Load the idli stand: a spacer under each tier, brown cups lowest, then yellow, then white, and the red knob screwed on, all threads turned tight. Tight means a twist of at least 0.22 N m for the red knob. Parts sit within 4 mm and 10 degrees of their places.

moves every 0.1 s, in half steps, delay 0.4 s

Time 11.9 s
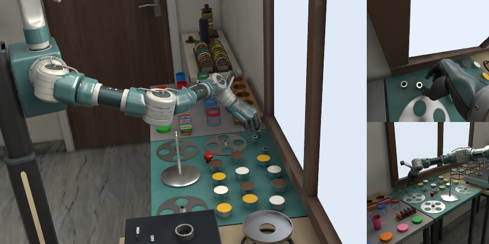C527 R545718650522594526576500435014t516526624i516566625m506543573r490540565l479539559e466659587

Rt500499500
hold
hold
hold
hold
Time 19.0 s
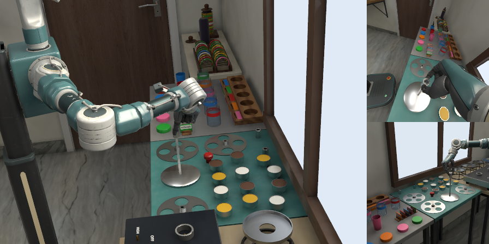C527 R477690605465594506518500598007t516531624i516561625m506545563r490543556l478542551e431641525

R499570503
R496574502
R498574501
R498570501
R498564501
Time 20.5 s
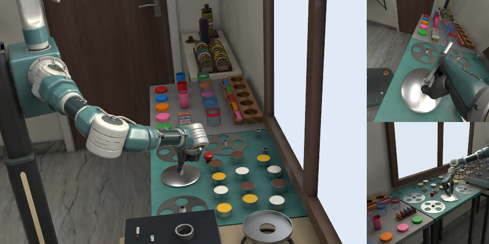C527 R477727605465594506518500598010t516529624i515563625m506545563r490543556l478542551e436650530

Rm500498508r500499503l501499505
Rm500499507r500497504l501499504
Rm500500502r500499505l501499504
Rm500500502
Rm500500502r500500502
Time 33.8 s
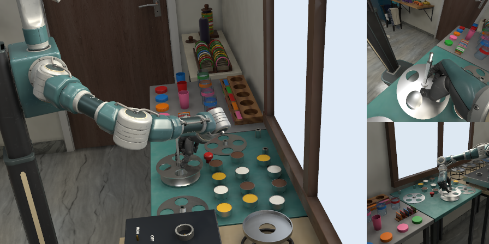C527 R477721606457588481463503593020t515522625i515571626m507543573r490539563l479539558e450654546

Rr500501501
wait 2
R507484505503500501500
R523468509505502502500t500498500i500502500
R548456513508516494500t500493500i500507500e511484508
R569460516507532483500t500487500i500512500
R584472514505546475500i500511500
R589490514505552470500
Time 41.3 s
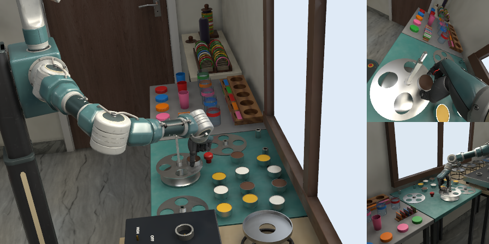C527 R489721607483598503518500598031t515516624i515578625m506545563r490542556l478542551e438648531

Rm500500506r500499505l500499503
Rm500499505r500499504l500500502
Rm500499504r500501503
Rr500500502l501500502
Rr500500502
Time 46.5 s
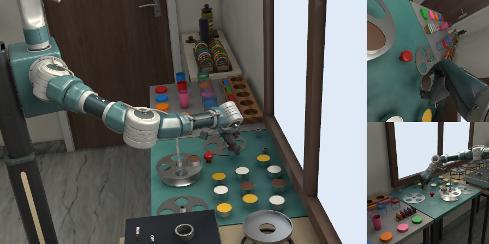C527 R524723626533594511467501594027t515517624i515575625m506544567r490540559l479540554e455658554

R390430526500498500500
R387434505r500501499
R387440483
R392452453e436470430
R401464428501500502500e414472418
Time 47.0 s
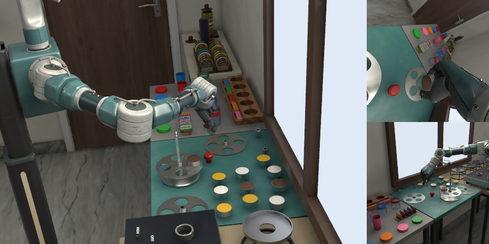C527 R502704639532594511467500594028t515517624i515575625m506545563r490541557l478541551e452648546

R415484407e396472414
R428508393
R446534393
R461558401
R475574423
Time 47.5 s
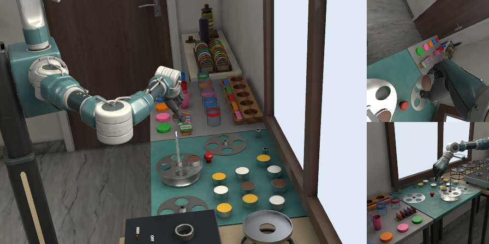C527 R476691632533594512467500594028t515517624i515575625m506545563r490542556l478542551e438641531

R486582447
R490576469
R494558485
R497534495
R498516501
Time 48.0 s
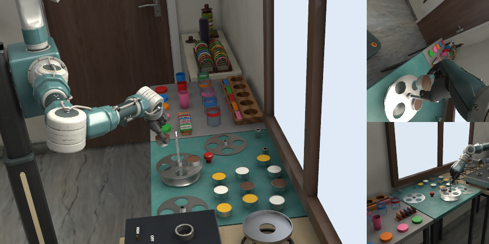C527 R463700608532594512467500594028t515517624i515575625m506545563r490542556l478542551e413636516

R498506501
hold
hold
hold
hold
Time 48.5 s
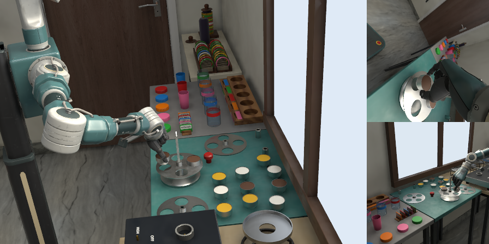C527 R462713603532594512466500594028t515517624i515575625m506545563r490542556l478542551e412636516

hold
R499500503
R499504503
R499508503499500498500
R501510502
R502510504
R501510502
R499508503
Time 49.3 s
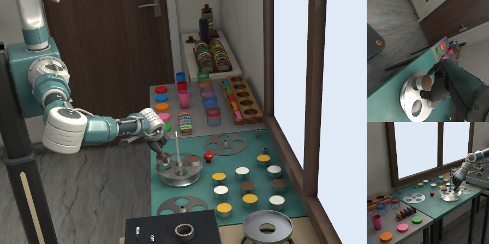C527 R462714603532594511466500594028t515517624i515575625m506545563r490542556l478542551e413637516

R498508501
R496510502
R496510502
R499510503
R499510503
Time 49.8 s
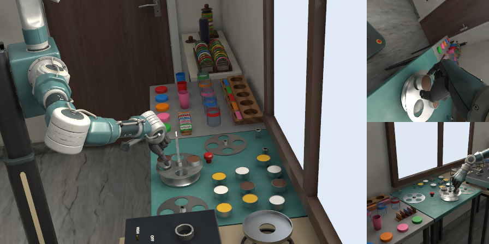C527 R463716604532594511466500594028t515517624i515575625m506545563r490542556l478542551e414637517

R496510502
R496508502
R496506502t500506499i500494499
Rt500499500i500499500
Ri500501500
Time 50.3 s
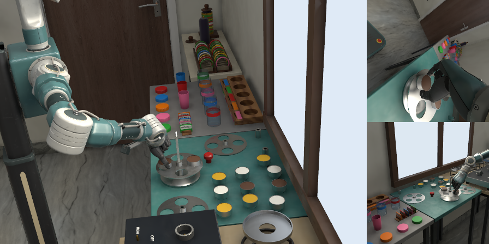C527 R463719604532594511466500594028t515517624i515575625m506545563r490542556l478542551e416638517

Rt500499500i500502500
Rt500499500i500502500
Rt500497500i500503500
Rt500494500i500506500m500499504r500500503l500499503
Rt500496500m500499507r500499504
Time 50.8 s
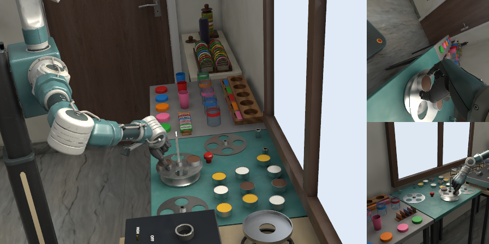C527 R463720604532594511466500594031t515515625i515576626m506545563r490542556l478542551e416638518

Ri500504500m500498507r500498507l501498506
Rm500500506
Rm500500504r500499504l500500503
Rm500501503r500500502l500500502
Rr500500502l500500502
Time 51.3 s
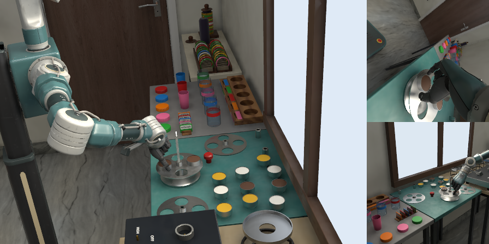C527 R463720604532594511466500594038t515510625i515583625m506543568r490541559l478541554e416638518

hold
Rr500500501
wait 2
R499482494
R505464484t500499500i500501500
R520452456
R536454431
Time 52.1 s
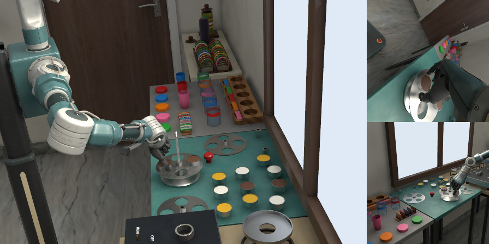C527 R463720604532594511466500594039t515510625i515584626m506544574r490540566l478539559e416638518

R557464411
R573478407501502502500
R584490415498520505500
R588498431497540511500
R582504450496556514500
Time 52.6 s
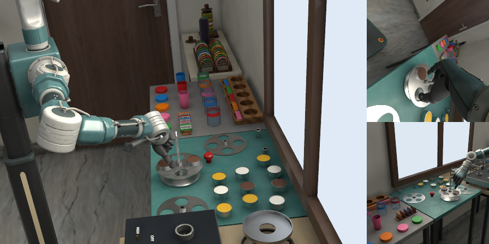C527 R468711593533594511466500594040t515509625i515584626m506544574r490540566l478539559e410635515

R575506463498562513500
R572506474499566512500
R569508482500566513500
R569508489502566512500
R569508493504566512500
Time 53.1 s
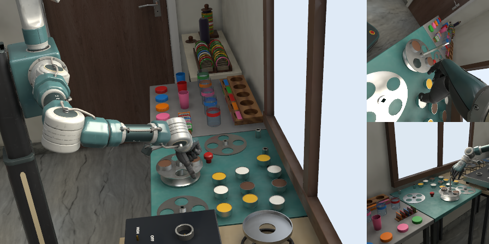C527 R489710575527596502494500600040t515509624i515584626m506544574r490540566l478539559e412636516

R569510498506566511500
R571510501507564510500
R572512508509564509500e550514526
R575512513509564509500e556512534
R573512518508560507500
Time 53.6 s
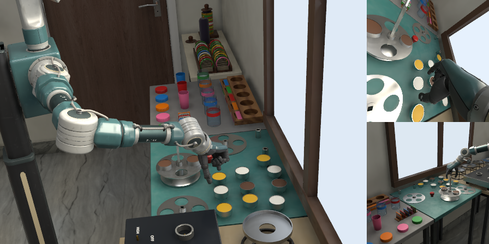C527 R507713570513599492549500587040t515509624i515584626m506544574r490540566l478539559e419639519

R569514520509554504500
R553516520508542503500
R535514515505528502500
R516510510500514500500
R505504506500506500500
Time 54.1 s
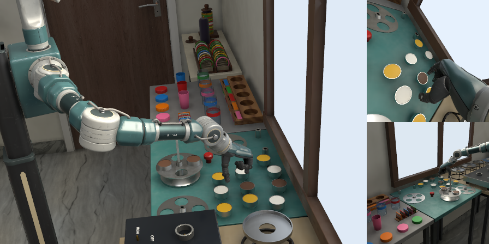C527 R525717572501600496586501550040t515509625i515584626m506544574r490540566l478539559e432643526

R499500503
hold
hold
hold
hold
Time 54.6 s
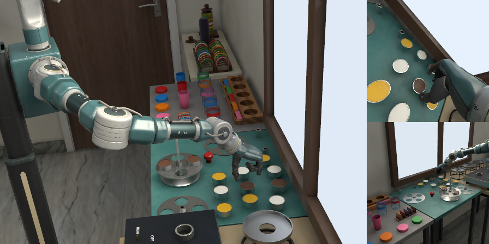C527 R532720574499600500594501534040t515509625i515584626m506544574r490540566l478539559e439645532

hold
R495514503499500498500
R494530501
R491542500
R496538500501502497500t500502500i500498500
R496532500t500504500i500495500
R496522500t500504500
Rt500504500i500495500
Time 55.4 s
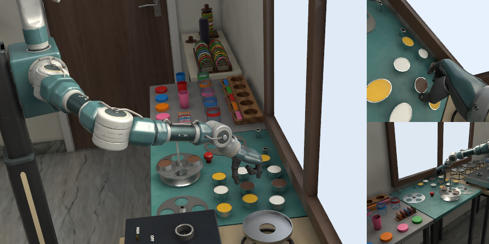C527 R532723574500600500594500534040t515509624i515584626m506544574r490540566l478539559e439646532

R496502502t500503500i500495500
Rt500503500i500495500
Rt500504500i500495500
Rt501500500i500499500
Rt501504499i501495499
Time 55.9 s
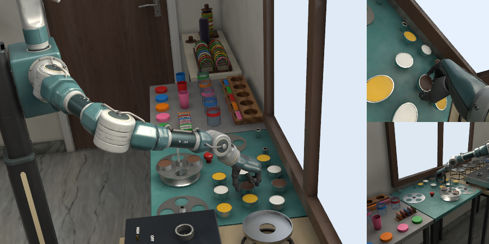C527 R531730574501600500594499533033t515513625i515579626m506544574r490540566l478539559e440649533

Rt501509499i501491499m500500497r500500498l501500498
Rt500512499i501488498r500500497
Rm500500497l501500497
R496488505500498500500t500513498i501488498m500500497r500500497
R494470510m500500497r500500497l500500498
R489452522498488501500m500500497l500500498
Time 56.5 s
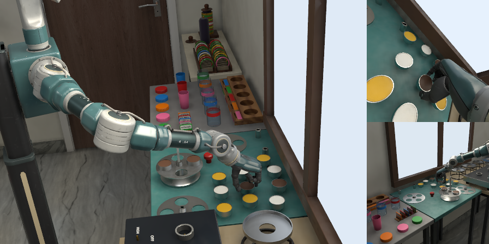C527 R532730574501600500594499533029t515515624i515575625m506544573r490540565l479539559e440649533

R480442535498470501500m500500497r500500497l500500498
R470444550501450502500
R463450558501438502500m500500497r500501497l500501498
R457460561500432500500
R454466558500430500500e511496508
